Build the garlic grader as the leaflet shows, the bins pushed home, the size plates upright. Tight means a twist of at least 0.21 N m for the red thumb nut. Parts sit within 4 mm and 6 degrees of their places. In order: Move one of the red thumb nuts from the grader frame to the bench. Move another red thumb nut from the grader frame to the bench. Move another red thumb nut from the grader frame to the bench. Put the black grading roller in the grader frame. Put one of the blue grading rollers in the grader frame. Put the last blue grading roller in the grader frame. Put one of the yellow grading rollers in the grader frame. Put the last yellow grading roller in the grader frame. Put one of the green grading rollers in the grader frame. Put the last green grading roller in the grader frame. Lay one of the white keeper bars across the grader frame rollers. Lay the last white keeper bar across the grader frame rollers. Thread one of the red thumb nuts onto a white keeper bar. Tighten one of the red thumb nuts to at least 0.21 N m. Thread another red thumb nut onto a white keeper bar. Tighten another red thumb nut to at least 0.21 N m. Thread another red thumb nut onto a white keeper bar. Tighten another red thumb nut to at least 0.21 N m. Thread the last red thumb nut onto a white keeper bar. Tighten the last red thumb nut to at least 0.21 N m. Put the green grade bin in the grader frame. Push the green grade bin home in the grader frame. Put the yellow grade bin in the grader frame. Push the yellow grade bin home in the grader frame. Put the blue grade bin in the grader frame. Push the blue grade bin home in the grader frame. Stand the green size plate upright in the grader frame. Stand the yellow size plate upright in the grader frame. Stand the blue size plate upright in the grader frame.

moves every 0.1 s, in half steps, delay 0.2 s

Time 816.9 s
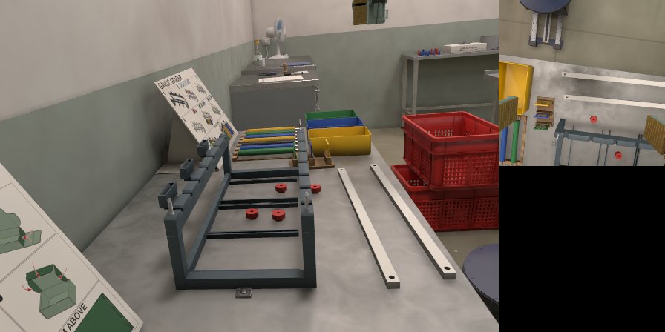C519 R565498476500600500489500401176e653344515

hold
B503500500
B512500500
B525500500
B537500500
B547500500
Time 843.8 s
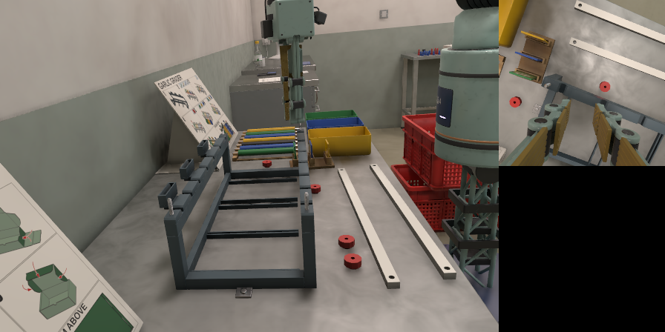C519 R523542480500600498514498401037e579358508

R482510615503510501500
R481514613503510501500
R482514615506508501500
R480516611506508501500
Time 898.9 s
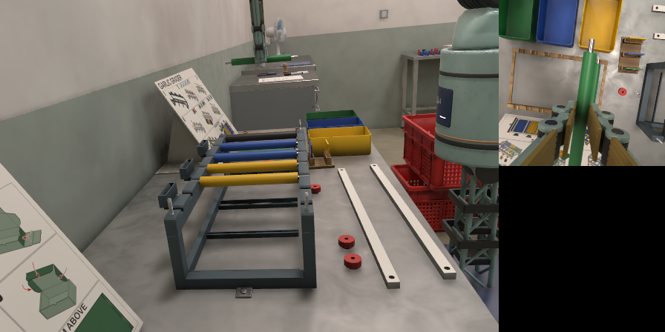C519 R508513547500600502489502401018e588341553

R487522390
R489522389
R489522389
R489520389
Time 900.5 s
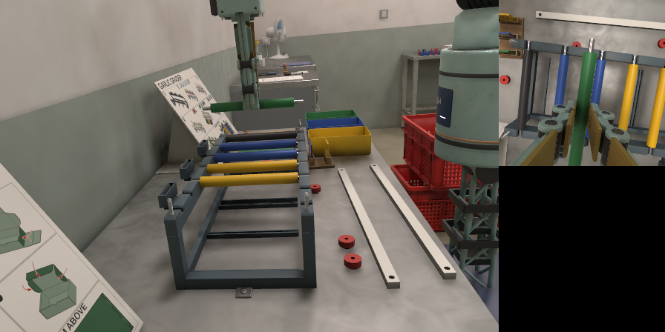C519 R499529454501600502489502401018e575365500

R489522389
R489522389
R488524391
R488530391
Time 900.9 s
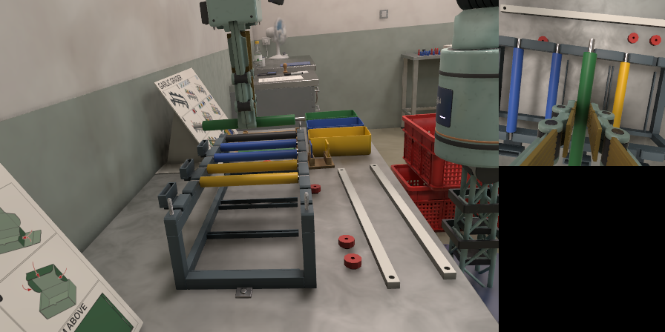C519 R496533431501600502489502401018e573376486

R490536395
R489542408
R490546426
R493542454
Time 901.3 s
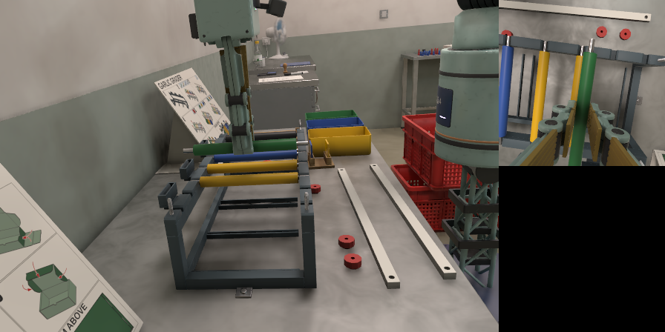C519 R494539409501600502489502401018e571390473

R496536476
R500520493
R499508498
hold
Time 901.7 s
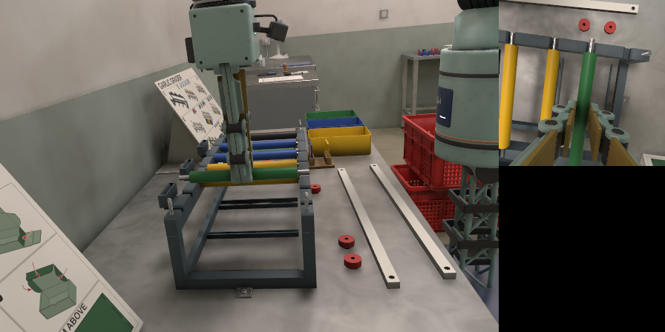C519 R493547400500600501489501401018e569400465

hold
hold
hold
R501514502
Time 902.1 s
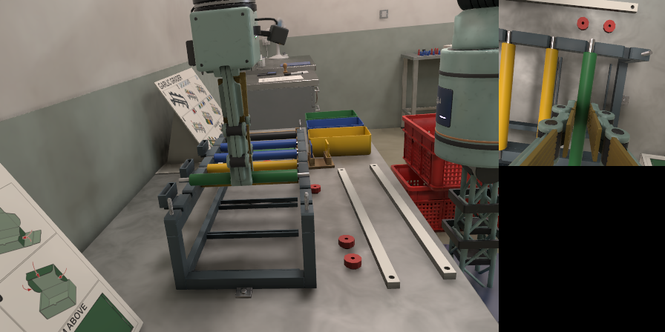C519 R493548400500600500489500401018e569400465

R501526502
R500532500
R500526500
R500516500
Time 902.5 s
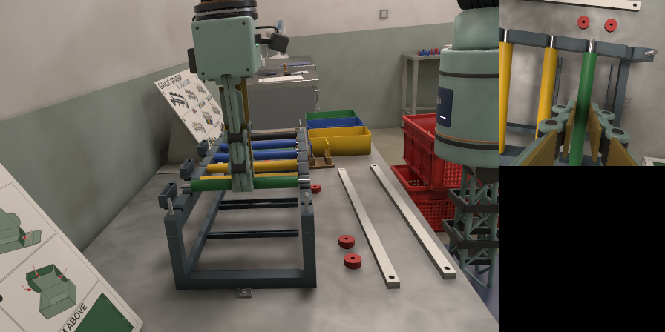C519 R493552400500600500489500401018e568401465

R500510500500500500513
hold
hold
hold
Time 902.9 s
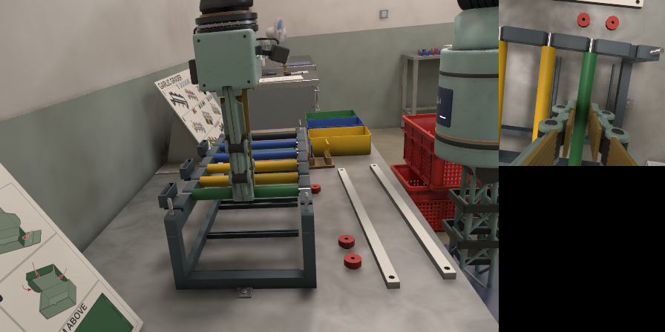C519 R493555400500600500489500401022e567404464

hold
hold
R500478500
R501454504
R503436525
